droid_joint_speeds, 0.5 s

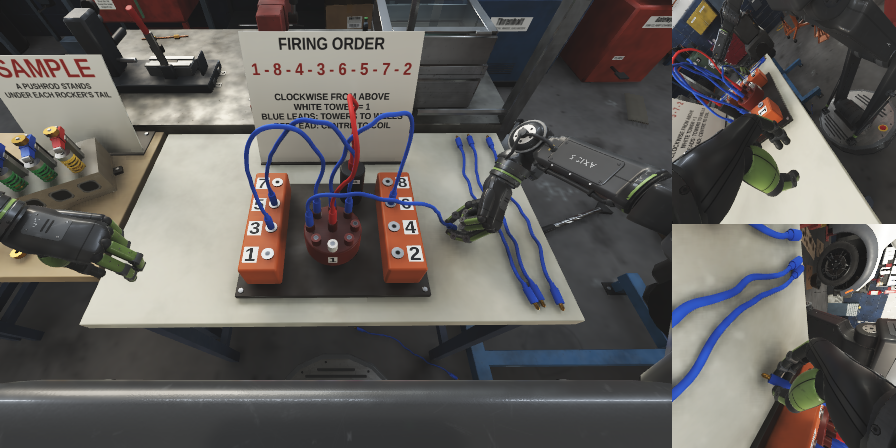R joints 69 50 -87 69 -59 96 -7, 429 -265 889, 8 67 -74, -98 -8 -18, 9, tips 15 32 124, 24 56 125, 6 57 125, -10 41 58, -21 40 53. L joints 45 102 -60 116 -49 67 93, 277 369 994, 0 -1 -100, -1 100 -1, 41, tips 15 -19 124, 23 -74 125, 7 -75 125, -10 -41 66, -21 -40 59. Torso joints 474. Base. Head 0 57. Camera 92 1 1429, 54 0 -84, 0 -100 0

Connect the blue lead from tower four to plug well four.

[-0.08, 0.29, 0.21, 0.39, 0.38, -0.24, 0.16, 1.00, 0.008, 0.045, -0.035, -0.006, -0.027, -0.017, -0.001, -0.022, -0.015, -0.001, 0.005, -0.003, -0.001, 0.002, -0.002, 0.00, 0.00, 0.00, 0.00, 0.00, 0.00, 0.00, 0.58, 0.000, 0.000, 0.000, 0.000, 0.000, 0.000, 0.000, 0.000, 0.000, 0.000, 0.000, 0.000, 0.000, 0.000, 0.000, 0.000, 0.000, 0.000, 0.000, 0.00, 0.00]
